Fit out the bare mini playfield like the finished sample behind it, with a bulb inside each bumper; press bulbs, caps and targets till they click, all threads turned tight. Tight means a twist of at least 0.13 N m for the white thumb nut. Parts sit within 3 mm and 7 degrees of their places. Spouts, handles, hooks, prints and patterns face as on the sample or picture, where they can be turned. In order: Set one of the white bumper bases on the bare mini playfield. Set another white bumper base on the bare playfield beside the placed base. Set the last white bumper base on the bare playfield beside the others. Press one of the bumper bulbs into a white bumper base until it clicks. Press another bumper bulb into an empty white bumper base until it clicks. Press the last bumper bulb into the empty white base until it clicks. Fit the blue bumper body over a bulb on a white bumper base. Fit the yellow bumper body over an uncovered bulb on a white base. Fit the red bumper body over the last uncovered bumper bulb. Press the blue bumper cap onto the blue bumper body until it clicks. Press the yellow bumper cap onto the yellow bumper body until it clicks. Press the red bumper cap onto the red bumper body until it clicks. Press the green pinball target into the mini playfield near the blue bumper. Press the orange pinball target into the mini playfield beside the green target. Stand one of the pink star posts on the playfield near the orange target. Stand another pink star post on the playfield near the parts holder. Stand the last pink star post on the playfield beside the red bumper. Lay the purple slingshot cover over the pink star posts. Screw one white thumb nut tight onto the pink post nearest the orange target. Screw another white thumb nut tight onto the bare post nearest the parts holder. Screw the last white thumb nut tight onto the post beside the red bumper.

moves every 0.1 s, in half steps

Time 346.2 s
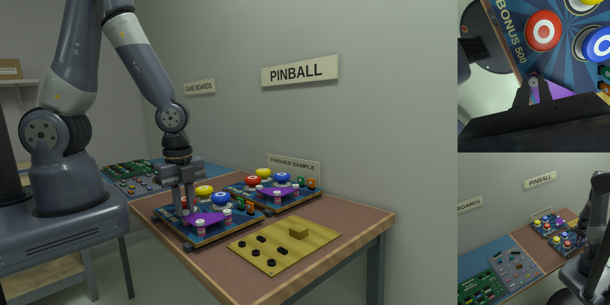C513 R471571401500600500588500548019e444432400

R500498500500612500500
R500498500500612500500
R500498500500612500500
R500498500500610500500
R500500500500610500500
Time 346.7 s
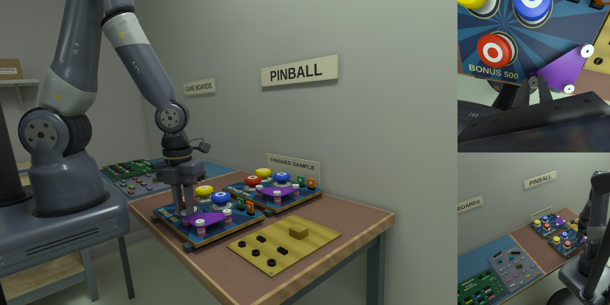C513 R471571401500600501590500457019e444432400

R500498500500612500500
R500498500500614500500
R500498500500612500500
R500498500500612500500
R500498500500612500500
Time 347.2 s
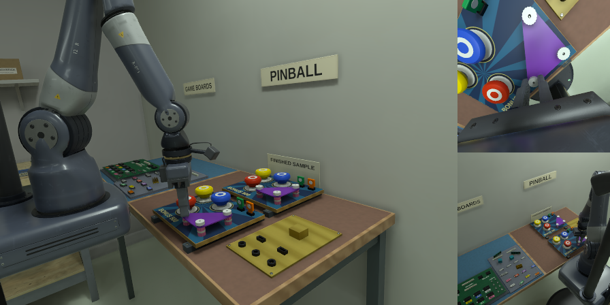C513 R471571401500600500498500400019e444432400

R500498500500612500500
R500498500500610500500
R500498500500612500500
R500498500500612500500
R500498500500612500500
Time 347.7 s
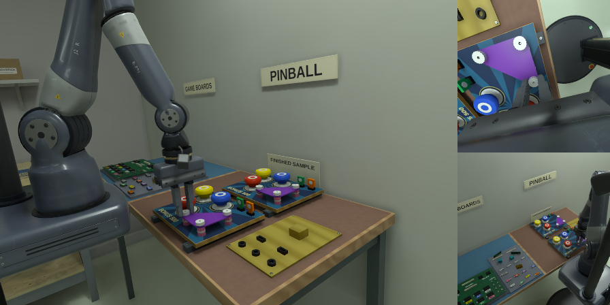C513 R471571401500600500413500451019e444432400

R500498500500612500500
R500498500500612500500
R500498500500612500500
R500498500500612500500
R500498500500612500500
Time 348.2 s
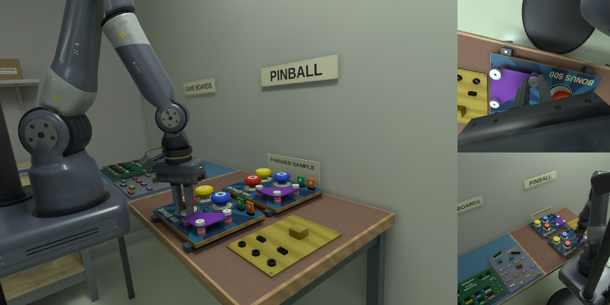C513 R471571401500600500414500551019e444432400

R500498500500612500500
R500498500500612500500
R500498500500604500500
R500498500500566500500
hold
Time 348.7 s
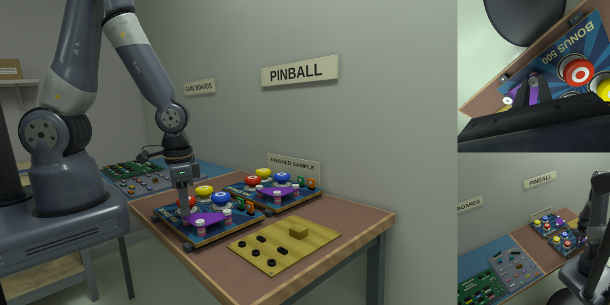C513 R471571401500600500478500598019e444432400

hold
hold
R500498500500454500510
R500498500500408500508
R500498500500390500500
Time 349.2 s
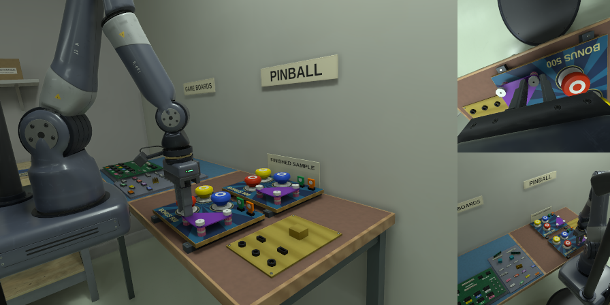C513 R471571401500600500448500585027e444432400

R498500499500388500500
R498500499502388501500
R500500500502388501500
R500500500500390500500
R500500500500388500500
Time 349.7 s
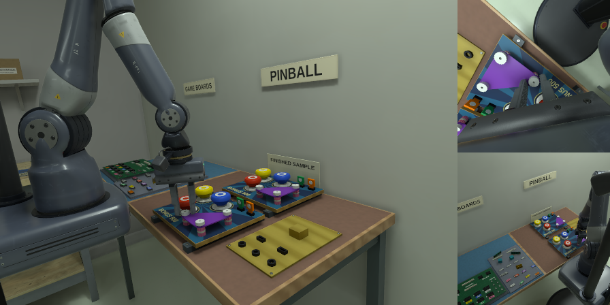C513 R471571401500600500401500487027e444432400

R498500499500388500500
R500500500500388500500
R500500500500388500500
R500498500500388500500
R498498499500390500500
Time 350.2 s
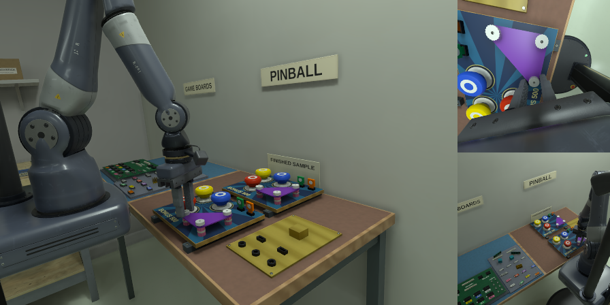C513 R471571401500600500462500407027e444432400

R498500499500390500500
R500500500500390500500
R500500500500388500500
R500500500500388500500
R500500500500388500500
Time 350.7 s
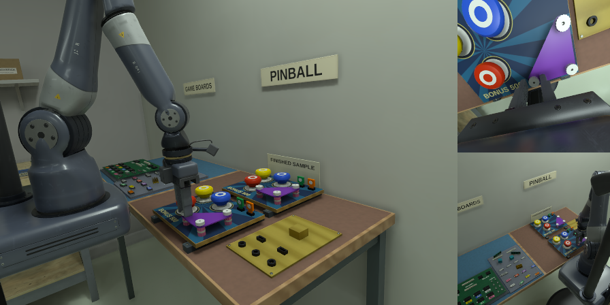C513 R471571401500600500560500420027e444432400

R501498498500390500500
R501498498500388500500
R500500500500388500500
R498500499500388500500
R498500499500388500500
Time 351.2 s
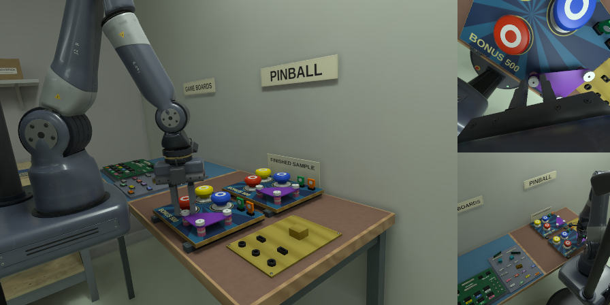C513 R471571401500600500599500513027e444432400

R500500500500390500500
R500500500500390500500
R500498500500390500500
R500498500500388500500
R500500500500402500473
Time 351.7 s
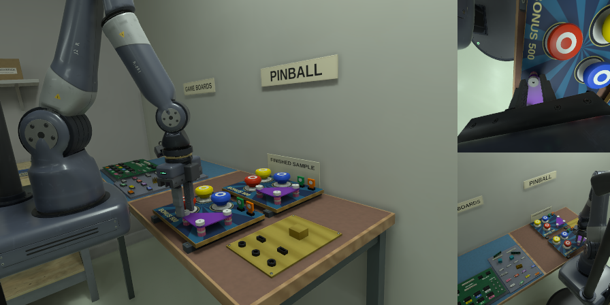C513 R471571401500600500541500591027e444432400

R500500500500480500500
R498500499500564500500
R500500500501604498500
R500500500501612498500
R500500500500612500500
